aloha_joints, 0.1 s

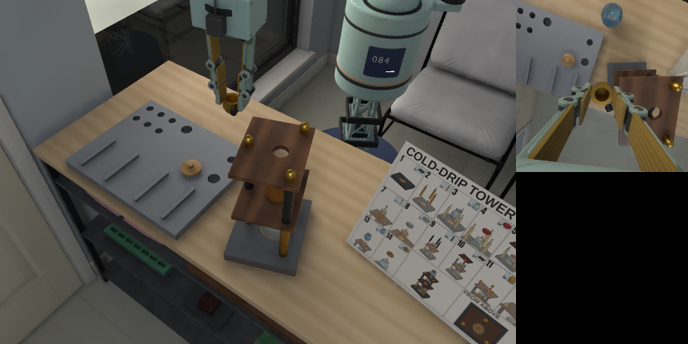R joints 32 36 88 0 56 -12, 735 -449 1190, 0 -1 -100, 34 94 -1, 40. Torso joints 223. Base. Camera 1479 -336 1774, -67 -5 -74, -8 100 1
[0.565, 0.626, 1.531, -0.006, 0.977, -0.215, 0.23, 0.223, 0.000, 0.000, 0.000]

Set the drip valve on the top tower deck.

[0.511, 0.626, 1.476, -0.003, 1.043, -0.539, 0.17, 0.223, 0.000, 0.000, 0.000]
